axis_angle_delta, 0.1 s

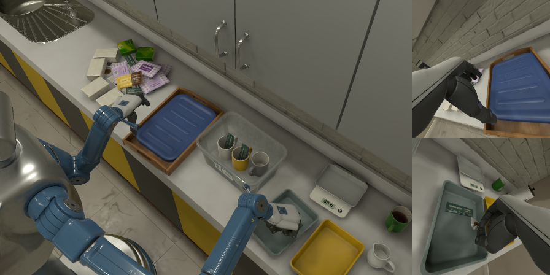R 694 -675 79, -9 -15 -99, 86 -51 0, 0, tips 24 55 155, 27 72 156, 9 62 101, -14 57 90, -30 56 81. L 599 114 189, 22 11 -97, -84 -49 -25, 130, tips 21 9 177, 30 -142 178, 6 -143 178, -18 -143 173, -39 -142 148. Camera 114 -1012 1612, 35 47 -81, 74 -67 -7

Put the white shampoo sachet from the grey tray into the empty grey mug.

right position: 0.3 0.4 1.9; rotation: 0.41 0.90 0.16 0.3; thumb: 0.1 0.8 -0.4; index: 0.1 -0.6 -0.4; middle: 0.0 0.0 -0.4; ring: 0.0 0.0 -0.4; little: 0.1 0.1 -0.3
left position: 0.0 0.0 0.0; gripper: 13.1; thumb: 0.0 0.0 0.0; index: 0.0 0.1 0.0; middle: 0.0 -0.1 0.0; ring: 0.0 0.0 0.0; little: 0.0 -0.1 0.0
